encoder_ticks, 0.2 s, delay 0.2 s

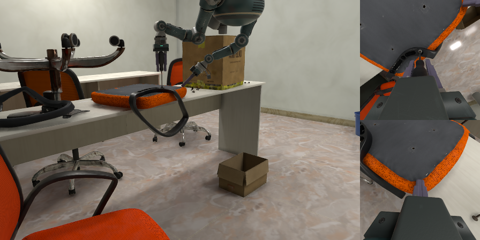R joints 6 -12 -43 56 1 -24 -8, 304 131 832, 46 53 -71, 76 -65 0, 0. L joints 32 -16 63 110 -37 -108 -96, 240 353 950, 0 0 -100, -43 -90 0, 30. Torso joints 705. Camera -1031 1351 1075, 72 -64 -25, -67 -74 -1
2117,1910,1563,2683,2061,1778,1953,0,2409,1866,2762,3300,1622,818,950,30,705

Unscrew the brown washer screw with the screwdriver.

2137,1891,1569,2620,2055,1802,1956,0,2424,1861,2776,3302,1608,829,1582,0,705
